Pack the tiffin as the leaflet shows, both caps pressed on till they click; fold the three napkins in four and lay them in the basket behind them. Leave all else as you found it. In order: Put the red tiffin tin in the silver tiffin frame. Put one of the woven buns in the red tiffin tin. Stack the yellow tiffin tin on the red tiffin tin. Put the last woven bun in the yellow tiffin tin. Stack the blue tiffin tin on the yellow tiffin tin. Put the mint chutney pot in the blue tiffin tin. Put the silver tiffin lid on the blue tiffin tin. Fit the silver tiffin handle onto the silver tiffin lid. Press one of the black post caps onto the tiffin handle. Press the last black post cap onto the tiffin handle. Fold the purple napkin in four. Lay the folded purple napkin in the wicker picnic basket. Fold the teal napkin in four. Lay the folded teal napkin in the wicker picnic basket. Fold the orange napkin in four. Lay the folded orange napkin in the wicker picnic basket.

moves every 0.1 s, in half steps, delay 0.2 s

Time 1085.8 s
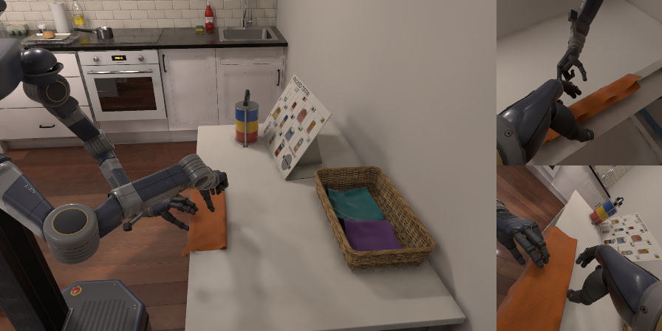C534 R477671457517598507503493600058t515510624i524583625m506583625r490541566l479539560e417620369 L455695461588535469467593512080t515501624i524406625m507405625r490460566l479461559e357666534

R506516519494490500500 L510498501498500498500
R503510512496494498500 L506498500
hold
hold
R498498498500500500500
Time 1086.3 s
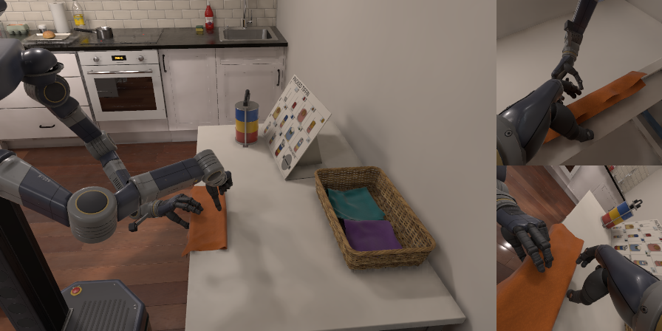C534 R479676463517599501492500600058t515510624i524583625m506584625r490541566l479539560e422619382 L458695461589534469468594511080t515501624i524406625m507405625r490460566l479461559e360666532

hold
hold
L498498500500498498500
L498496500500496498500t500501500i500499500
L496494500500494496500
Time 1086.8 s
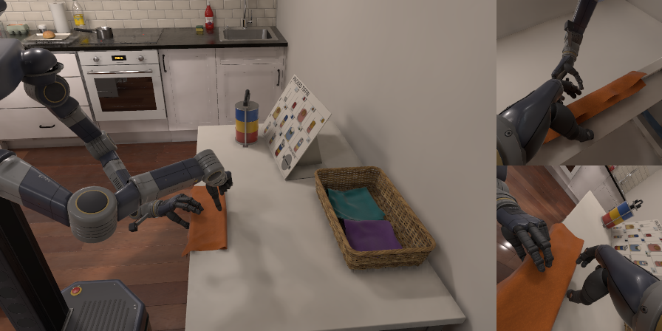C534 R479675463517599501492500600058t515510624i524583625m506584625r490541566l479539560e422619382 L458695461589534469468594511080t515501624i524406625m507405625r490460566l479461559e360666532

L496492500499492494500t500502500m499499500
L496492500499488492500
L496492500499486492500i500499500m500498500
L496492500497486492500
L496492500497488492500
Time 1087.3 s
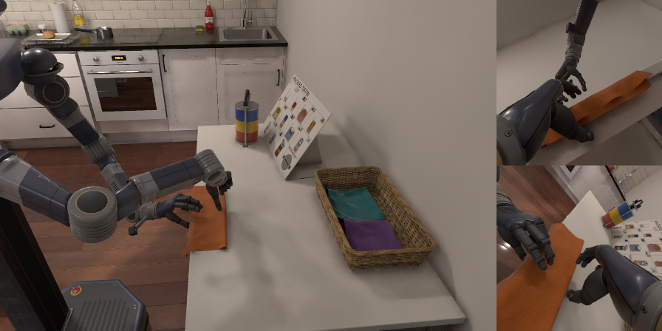C534 R479675463517599501492500600058t515510624i524583625m506584625r490541566l479539560e422619382 L458694461593529476472596508083t515503624i524405625m506405625r490460566l479461559e359668528

L498492500499486492500
L500492500499486492500
L502494498501486492500
L502496498501486492500
L500494498499490494500t500495501i499503500m500503500r500500499
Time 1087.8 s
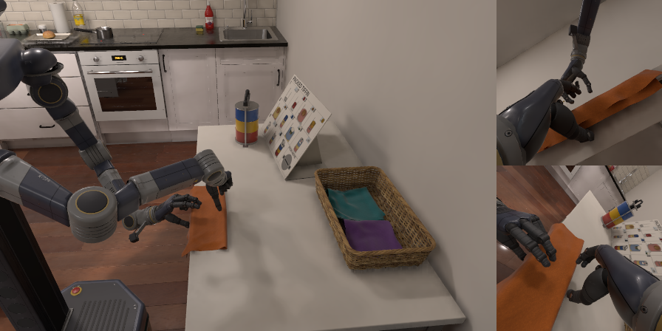C534 R479675463517599501492500600058t515510624i524583625m506584625r490541566l479539560e422619382 L459691462597522488479598503084t515503624i524404625m507403625r490460566l479461559e358670521

L498490500498494496500t500497500r500501500
L494488501500496498500t500496500i500502500m500502500r499500500
L490490501t500491501i500504501m500504500r500500498l500500498
L488492501500504504500t500499500i500501500m500501500r500500501l500500501
L488492501501508508500t500496500i500503500m500503500r500500499l500501500
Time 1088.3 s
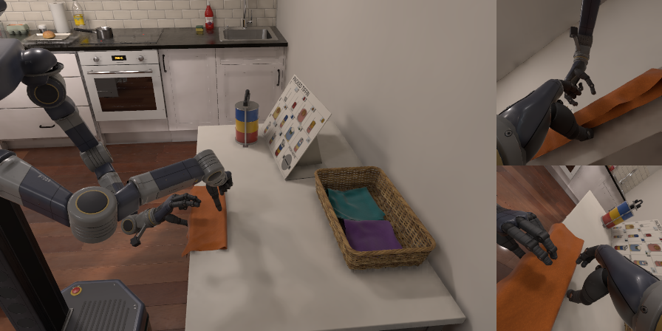C534 R479676463517599501492500600058t515510624i524583625m506584625r490541566l479539560e422619382 L459690462598518495482598501077t515499625i524406625m506406625r490460566l479461559e360670518

L488492501501510508500t500502499i500500499m500503500r500500501l500500501
L486492501501510508500t500499499i500503500m500505500
L490492501501510510500t500498500i500504500m500505500
L494494501501510512500t500496500i500505500m500505500
L494494501501512512500t500496500i500504500m500504500
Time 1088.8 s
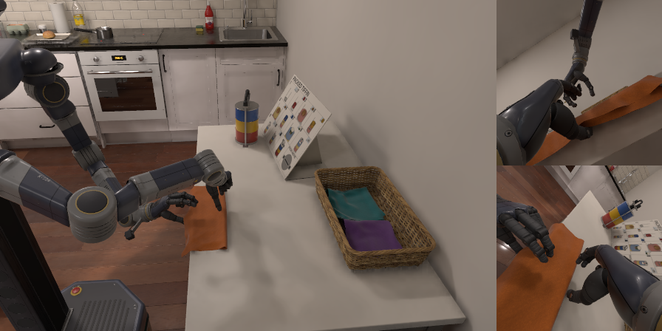C534 R479675463517599501492500600058t515510624i524583625m506584625r490541566l479539560e422619382 L456688461596525488475597504069t515495624i524410625m506412625r490460566l479461559e352671521

L494494501501512510500t500497500i500505500m500505500
L494494501503510510500t500496500i500505500m500504500
L494494500503510512500t500496500i500505500m500505500
L496494500503510512500t500496500i500504500
L496494500503508512500t500496500i500505500m500504500
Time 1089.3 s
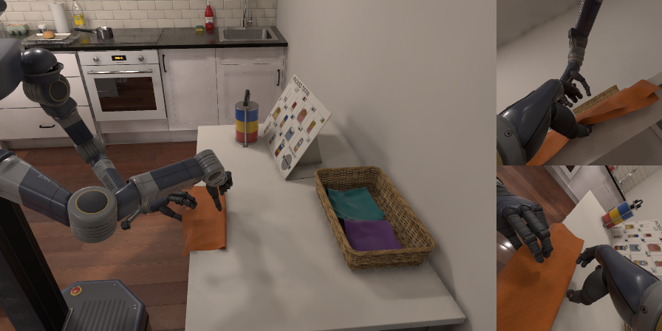C534 R479676463517599501492500600058t515510624i524583625m506584625r490541566l479539560e422619382 L454687461591536479465593509056t515490625i524418625m506419625r490460566l479461559e351669529

L496494500503508510500t500496500
L496494502503508508500t500496500i500503500m500503500
L496496500501506506500
L498496502502502504500t501491499i500505499m500505499r500500498l500500499
Lt500497500i500502500m500502500r500500501l501500500
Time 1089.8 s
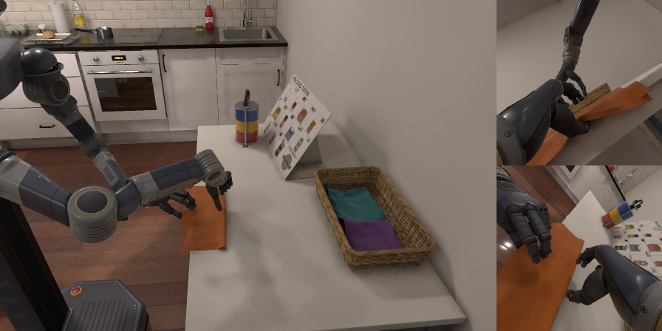C534 R479675463517599501492500600058t515510624i524583625m506584625r490541566l479539560e422619382 L454687461585546473457589514045t515484625i523424625m506424625r490460566l479461559e350666536

Lt500501500i500499500m500499500r500500501l500500501
hold
Lt500502500
hold
hold
hold
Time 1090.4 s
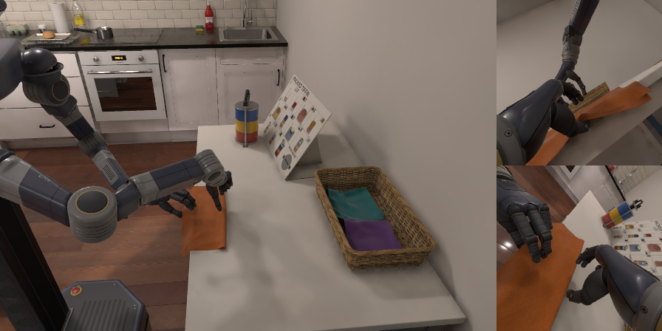C534 R479675463517599501492500600058t515510624i524583625m506584625r490541566l479539560e422619382 L454686461584547473456588515043t515482624i524424625m506424625r490460566l478461560e350666537

hold
R498500500 Li500501500
R498502500 Lt500498500i500503500m500503500
R498504500500500502500 L498500500500502502500t500494500i500502500r500500499l501500499
R498506500500500504500 Lt500497500i500503500m500503500r500500499l501500500
R498508502500500504500 Lt500497500
R498510500500500504500 L498500500500500502500t500492498i500505499m500505499r500499498l500500498
R498510498 Lt500499500i500502500m500502500r500500501l500501500
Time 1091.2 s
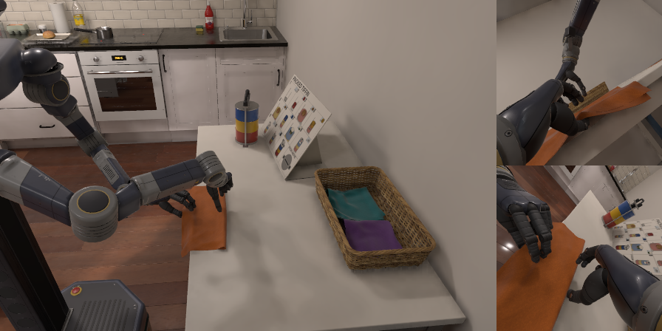C534 R479677463515599501492500600058t515510624i524583625m506584625r490541566l479539560e422620383 L454687461583548472455588515036t515478624i523427625m506427625r490460566l479461560e350665537

R498510500500500502500 L498500500502502502500t500495499i500502499m500503499r499500500l500500499
R498510500500500504500 L498500500502502502500t500501501i500501501m500502501r500500501l500500501
R498512500500500504500 L498500502500502502500t500498501i500503501m500504501
R498512500500500504500e501498510 L498500500500502502500t500498501m500504501
R498510500502500504500 L498500500t500496500i500506500m500506500
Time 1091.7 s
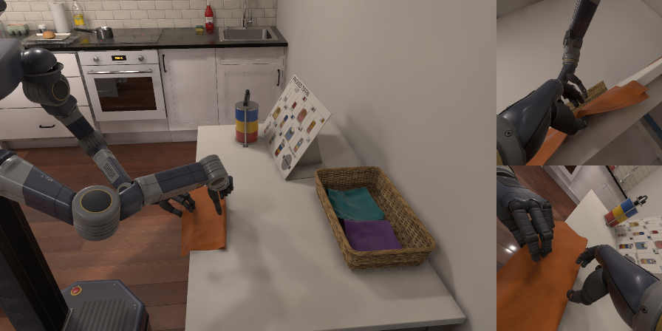C534 R479680463512599501492500600058t515510624i524583625m506584625r490541566l479539560e422621385 L453687461582550472453587516027t515474624i524431625m506432625r490460565l479461559e350665537

R498510498500500504500 L498500500500500502500t500495500i500507500m500506500
R496510500500500504500 Lt500495500i500507500m500506500
R498510500 L496500500502502502500t500496500i500506500m500505500
R498510500500500502500 L496500500502502502500t500495500i500507500m500506500
R498510500500500504500 L498500500500502502500t500495500i500507500m500506500
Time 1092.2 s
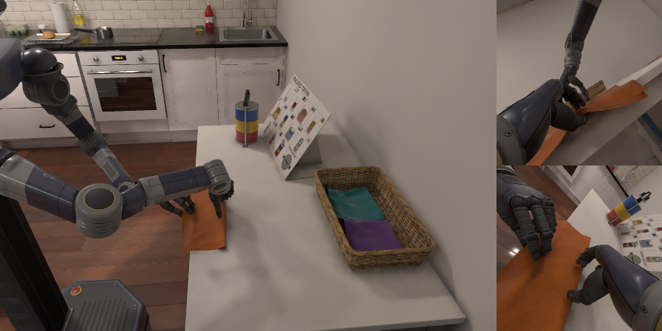C534 R479684463508600501492500600058t515510624i524583625m506584625r490541566l479539560e422622387 L453688461581551471452586517013t515468625i524440626m506440626r490460566l479461559e350665538

R498508500 L498500500500502502500t500495500i500507500m500506500
R498504500500500502500 Lt499495500i500507499m500506500
R498502500 Lt499494500i500507498m500506499
Lt500493499m500506499
Lt501491497i498505498m499505497
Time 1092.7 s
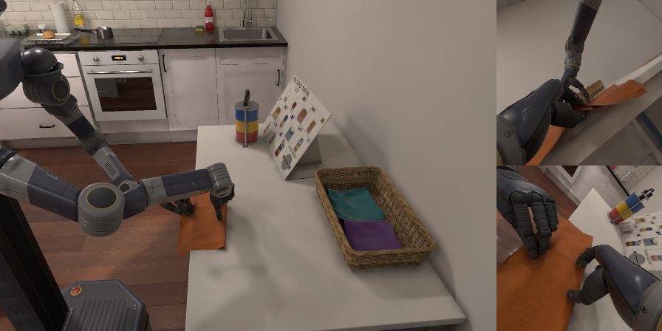C534 R479686463505600501492500600058t515510624i524583625m506584625r490541566l479539560e422623390 L453688461580553470451585518000t515463625i524448626m506448627r490460566l479461559e350665539

Lt502483494i497508497m499509495r500500498l500500498
Lt502476490i496511495m498512493r500500497l501500497
Lt503474490i496512495m499512493
Lr500500497l501499497
Lr500500497
Ll500500498
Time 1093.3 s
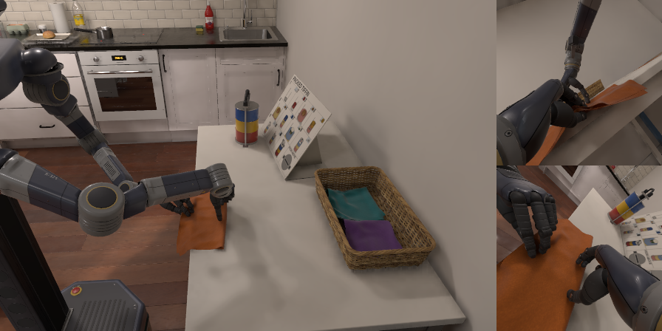C534 R479686463505600501492500600058t515510624i524583625m506584625r490541566l479539560e422623390 L453688461580553470451585518000t514463625i524451625m506449626r490460563l479461557e350665539

Lr500500497l500500498
Ll500500498
Lr500499497l500499498
L498498498l500499498
hold
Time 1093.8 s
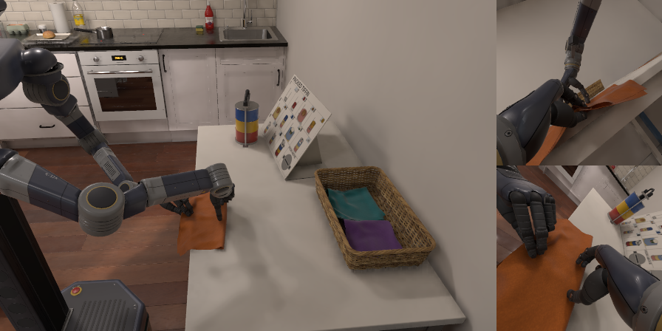C534 R479686463505600501492500600058t515510624i524583625m506584625r490541566l479539560e422623390 L453688461580553470451585518000t515463625i524450626m509449626r490460559l479460553e350665539

Lt502475490r499499499l500499499
hold
Lr499499499
Lr500499499
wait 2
R498500500
R498502500
Lr500499500
R498500498
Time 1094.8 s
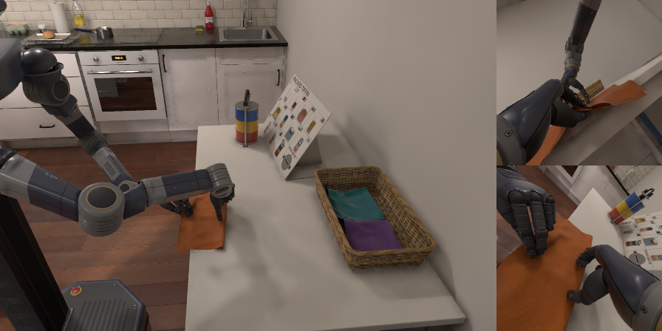C534 R479686463505600501492500600058t515510624i524583625m506584625r490541566l479539560e422623390 L453688461580553470451585518000t515463625i524450626m509449626r490458556l478458551e350665538

R498502498
hold
hold
R496500500t500504500i500498500m500499500
R496502500t500511499i500495500m500495499r500500498l500500498
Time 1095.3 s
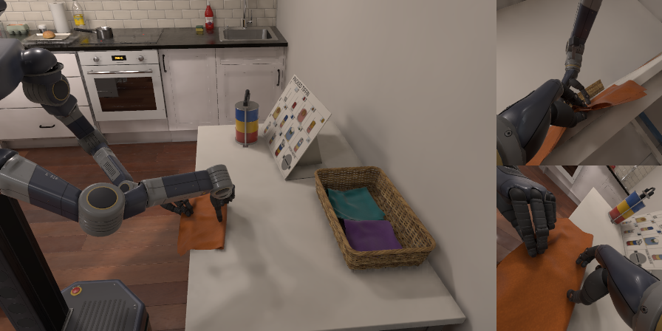C534 R479687463505600501492500600058t515510624i524583625m506584625r490541566l479539560e422624390 L453688461580553470451585518000t515463625i524450626m509449626r490457556l478458551e350665538

R498502500t501517498i499491500m500492499r500500497
R498502500t501516498i499491500m500492499l501500497
Rt501508500r500500497l501501497
Rt500502501i500495500m500496501r500500497
R498504498t500498501i500498500m500498501r500500498l500500499
Rt499494501i501501500m500501501r500500501l501500501
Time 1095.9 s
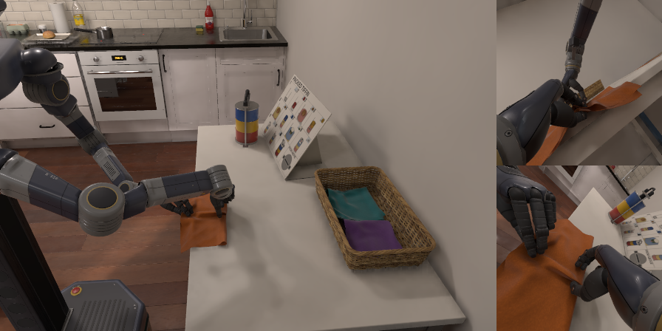C534 R479687463505600501492499600032t516527623i523575625m506575624r490541563l479539556e422624391 L453688461580553470451585518000t515463625i524450626m509449626r490457556l478458551e350665538

Rt499490501i501504500m500504500r500501503l500500503
Rt499489501i501505500m500505500r500500504
Rt499489500i500505500r500500502l500500503
Rt500490500i500504500r500500502l500500502
Rt500492500r500500501
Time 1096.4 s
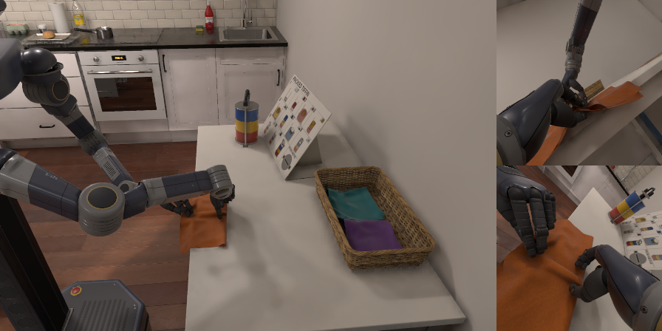C534 R479687463505600501492499600042t515520624i524577625m506578625r490541564l479540558e422624391 L453688461580553470451585518000t515463625i524450626m509449626r490457556l478458551e350665538

Rt501494501i500503501
Rt501504500i500499500m500499500
Rt501514499i500495500m500495499r500500498l500500498
Rt502522497i499491499m500492498r500500497
Rt502521496i499490499m500491498l501500497
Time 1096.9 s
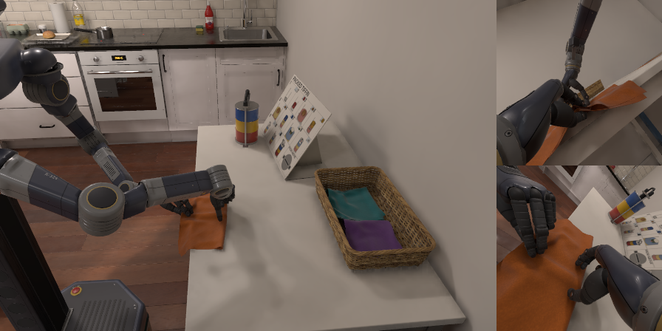C534 R479687463505600501492499600050t515514624i524578625m506578625r490541566l479540559e422624391 L453688461580553470451585518000t515463625i524450626m509449626r490457556l478458551e350665538

Rt501516497i499490499m500492499r500500497
Rt500507499i500493499m500494500r500500497l501501498
Rt500505499i500493499m500495500l500500498
Rt499500501i500496500r500500497l500500498
Rt500501500i500496500m500497500l500500498
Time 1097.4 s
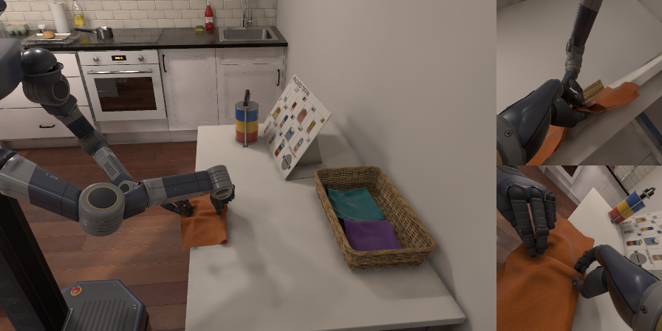C534 R479688463505600501492499600013t517538621i523567624m506566623r490541561l479540556e422624391 L453688461580553470451585518000t515463625i524450626m509449626r490457556l478458551e350665538

Rt499499501i500498500r499501497l500501498
R498504498t500505499i500495499m500496500l500501498
Rl500501498
Rt501509497i500493499m499495499r500501499
Rt501509497i499493499m499495499r500501499
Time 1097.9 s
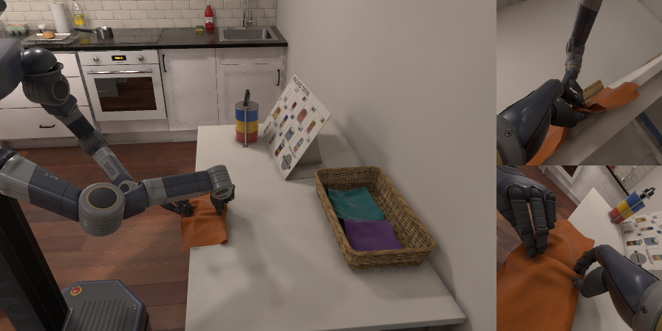C534 R479688463505600501492499600008t516539622i523563624m506561623r490541557l478541552e422624391 L453688461580553470451585518000t515463625i524450626m509449626r490457556l478458551e350665538

Rt501509497r500501499
Rt500507498i499494499m500496499r500501499
Rt500506498i500494498
R498506496t500507498i500493498m500495498
hold
hold
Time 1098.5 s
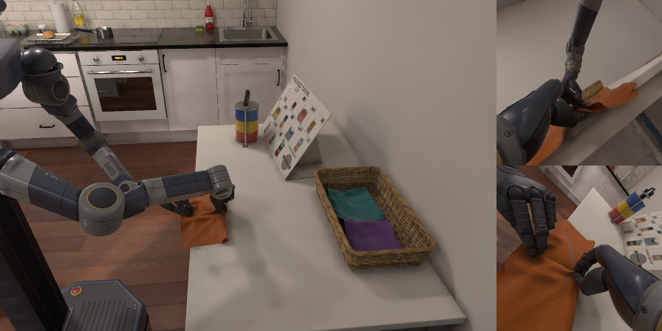C534 R479688463505600501492499600000t517545620i523558624m506557623r490543556l478541551e422624391 L453688461580553470451585518000t515463625i524450626m509449626r490457556l478458551e350665538

Rt500508497i499493498m500494498
R498504498
hold
R498506496t500509497i498493498
hold
Ri499492498m500494498
Rm500493497
Rt500510496
Ri498491497m499493497
R496506496 L498498500
R496504496m499492497 L498494500
R498498496500500498500 L498490498500498502500
R498490496500500496500t500511496 L498482498
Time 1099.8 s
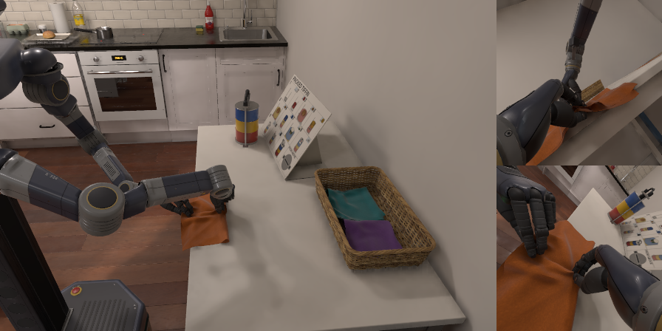C534 R479687463505600501492499600000t517545621i523557625m506556624r490543556l478541551e422624391 L453688461580553470451585518000t515463625i524450626m509449626r490457556l478458551e350665538

R496478496501500492500 L498474498502496500500
R496468496501500490500t500512495 L498468498502494502500
R496464496501500490500i499492497m500493497 L498464496
R494466496499500490500 L498464496500496502500
R496466496501500492500 L500464498500494502500
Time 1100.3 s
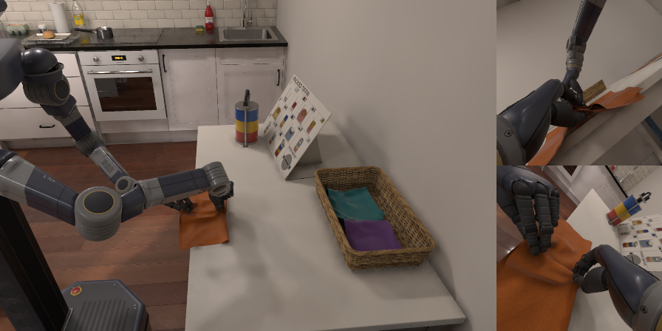C534 R479683463510599502492499600000t517545622i523556625m505555624r490543556l478541551e422623386 L453683461580554473449584517000t515463625i524450626m509449626r490457556l478458551e346666536

R496466496501500492500i498492497 L500464496502494502500
R497466494501500492500e503478482 L499464494502496502500
R497466494500500494500t501513495e501480484 L499464494500496502500
R499466494500500494500e499486486 L499464494500496502500e491510469
R499466494501500492500 L499466492502496502500
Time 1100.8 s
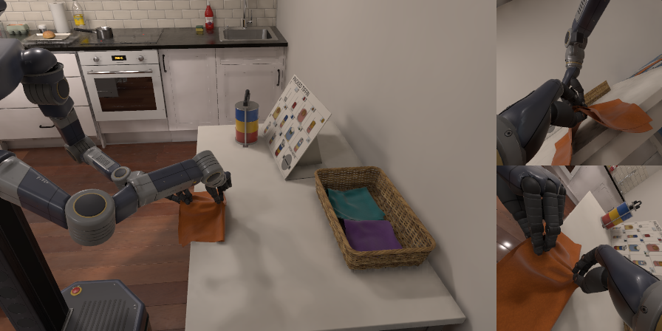C534 R479674461518598502492500600000t517544622i523555625m506555624r490543556l478541551e421619380 L454673460579556477446583516000t515463625i524450626m509449626r490457556l478458551e341669529

R497466494501500492500i499491497m500492496 L499466492502496502500
R497464494501500492500 L501464492502496504500
R499464492500500494500 L501464492502496504500
R499466492500500496500t500514494 L499466492
R499466492500500496500 L499466494500498502500
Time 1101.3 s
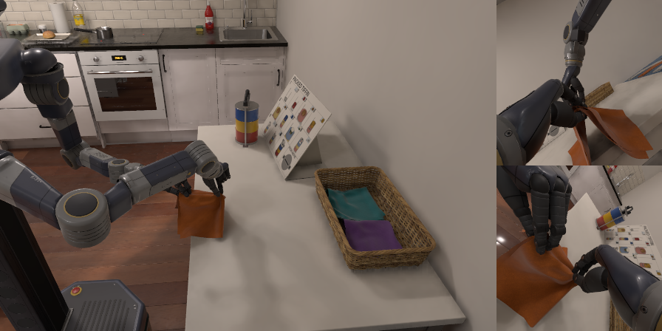C534 R479665460525597502492500600000t517545622i524555625m506555625r490543556l478541551e421615375 L454664458579559480443581514000t515463625i524450626m509449626r490457556l478458551e340671522

R499466492e501482492 L499464494500498502500
R497466494e502476494 L499464492500498502500
R497466492 L499466490502498502500
R499470492500500498500 L499470490
R499474492 L499474494
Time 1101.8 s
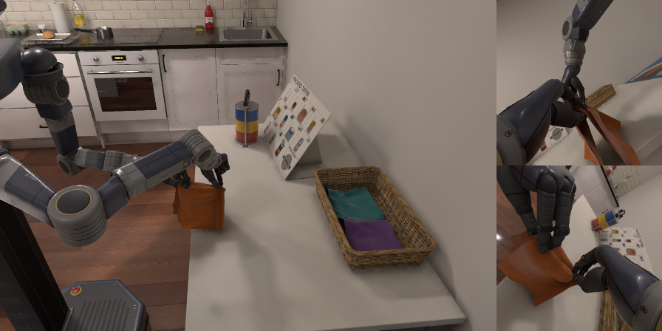C534 R479656458528596503492500600000t517545622i524555625m506555625r490543556l478541551e421611372 L455654456577561482441579513000t515463625i524450626m509449626r490457556l478458551e340673512

R498480496 L498480496500498500500
R498488500 L496488498
R498494500 L496494500
hold
L498498500
